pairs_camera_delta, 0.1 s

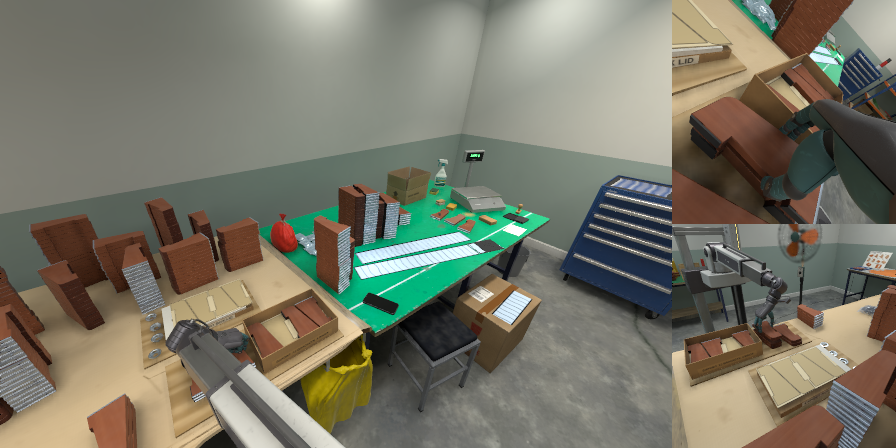R -353 441 915, 1 87 49, 70 -35 61, 59, tips 15 8 123, 24 82 123, 6 83 123, -8 28 68, -17 30 59. Base. Camera 904, 0 -88 -48

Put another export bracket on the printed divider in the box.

position x=+2 y=-35 z=-17 rotation rx=+0.0 ry=-2.4 rz=-1.3 grip=-15 thumb thumb_x=+2 thumb_y=+32 thumb_z=-7 index index_x=-2 index_y=-18 index_z=-2 middle middle_x=-1 middle_y=-19 middle_z=-4 ring ring_x=+0 ring_y=-1 ring_z=-3 little little_x=+0 little_y=+0 little_z=-1 | base forward=+0 left=+0 turn_left=+0.0
